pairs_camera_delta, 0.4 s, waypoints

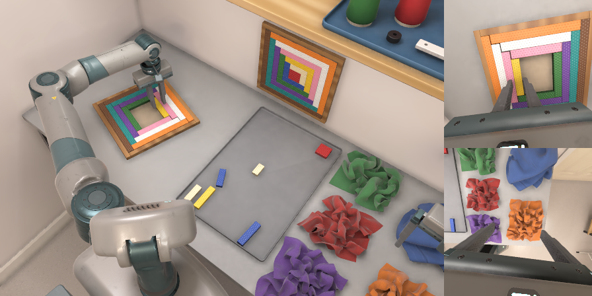R 458 252 912, 1 59 81, 72 56 -41, 128. L -236 -170 1526, 1 58 81, -84 45 -31, 30. Camera 1172, -1 -59 -81

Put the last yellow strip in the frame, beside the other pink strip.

R: position x=+0 y=+0 z=+0 rotation rx=+0.1 ry=-0.1 rz=+0.0 | L: position x=+21 y=+22 z=-49 rotation rx=-0.1 ry=-8.7 rz=-12.0
